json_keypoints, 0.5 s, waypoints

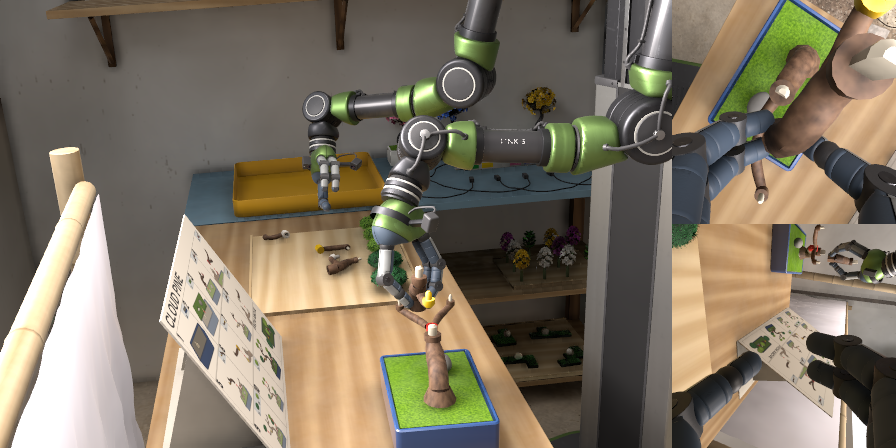R 414 -378 200, 34 88 -32, -4 36 93, 33, tips 0 -25 145, 12 25 147, -12 24 146. L 498 123 189, -4 30 -95, 100 10 -2, 15, tips 0 16 144, 12 -15 145, -12 -17 146. Base. Camera 1070 1118 734, -38 -86 -34, -90 43 -6
{"right": {"points": [373.7, -484.1, 238.5, 415.2, -387.3, 175.1, 412.8, -368.5, 224.3], "thumb": [0.0, -25.4, 145.3], "index": [11.5, 24.6, 146.6], "middle": [-11.5, 24.2, 146.3]}, "left": {"points": [503.7, 87.0, 303.9, 515.5, 124.5, 189.2, 481.1, 121.2, 189.8], "thumb": [0.0, 15.7, 144.1], "index": [11.5, -15.3, 145.5], "middle": [-11.5, -16.6, 145.8]}, "base": [0.0, 0.0, 0.000]}

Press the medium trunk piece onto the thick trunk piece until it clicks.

{"right": {"points": [373.3, -483.5, 238.8, 415.0, -386.8, 175.4, 412.6, -367.9, 224.9], "thumb": [0.0, -24.9, 145.3], "index": [11.5, 24.7, 146.7], "middle": [-11.5, 24.3, 146.2]}, "left": {"points": [499.5, 124.6, 288.1, 503.3, 157.8, 172.4, 483.3, 156.7, 173.2], "thumb": [0.0, -9.0, 131.7], "index": [11.5, 3.7, 136.5], "middle": [-11.5, 9.2, 133.0]}}
